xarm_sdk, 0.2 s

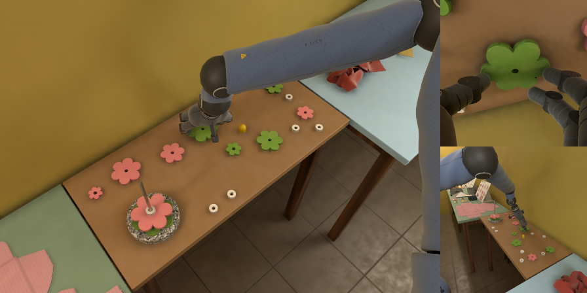R 525 -875 36, 22 -42 -88, 94 34 7, 60, tips 0 -43 176, 15 49 179, -15 31 176. Base. Camera 378 -192 893, 8 -57 -82, -99 -13 0
arm.set_servo_cartesian([524.8, -875.3, 35.6, 175.6, 27.7, 107.8])
arm.set_gripper_position(337)
arm.move_thumb(0.0, -42.9, 176.3)
arm.move_index(15.2, 48.8, 178.6)
arm.move_middle(-15.2, 31.3, 176.4)
base.move(0.0, 0.0, 0.0)

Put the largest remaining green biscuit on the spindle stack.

arm.set_servo_cartesian([528.0, -863.1, 67.4, 175.6, 27.6, 108.3])
arm.set_gripper_position(253)
arm.move_thumb(0.0, -32.7, 174.5)
arm.move_index(15.2, 36.6, 177.2)
arm.move_middle(-15.2, 30.5, 176.2)
